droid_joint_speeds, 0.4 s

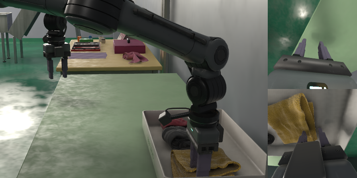R joints 79 59 -103 72 -64 7 121, 508 -469 833, 3 10 -99, -28 -95 -11, 42. L joints 109 63 -127 122 -69 -3 56, 381 333 921, 1 0 -100, 100 1 1, 44. Torso joints 429. Base. Camera -24 -1246 1260, 41 88 -24, 91 -42 0

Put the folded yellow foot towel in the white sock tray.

[-0.02, -0.02, 0.00, -0.02, 0.02, -0.01, 0.00, 0.55, 0.00, 0.00, 0.00, 0.00, 0.00, 0.00, 0.00, 0.54, 0.000, 0.000, 0.000, 0.000]
